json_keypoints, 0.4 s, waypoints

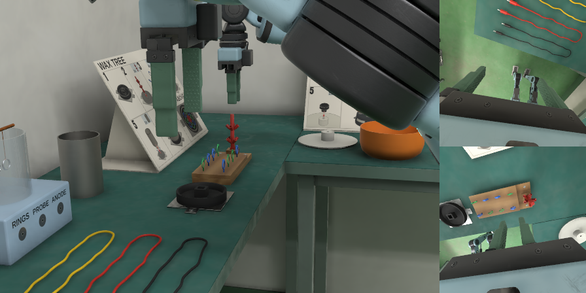R 518 -500 171, 0 0 -100, -8 -100 0, 26. L 459 259 292, 0 0 -100, 0 -100 0, 110. Base. Camera 309 859 416, 17 -95 -26, -98 -17 -2
{"right": {"points": [517.9, -500.5, 291.1, 519.7, -477.3, 171.1, 515.8, -523.6, 171.1]}, "left": {"points": [459.4, 259.6, 411.9, 459.3, 194.4, 292.0, 459.3, 324.4, 291.8]}, "base": [0.0, 0.0, 0.000]}

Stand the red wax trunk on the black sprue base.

{"right": {"points": [533.8, -558.1, 266.4, 536.6, -535.4, 146.4, 532.1, -581.6, 146.5]}, "left": {"points": [459.4, 259.7, 412.0, 459.3, 194.5, 292.1, 459.3, 324.5, 291.9]}}
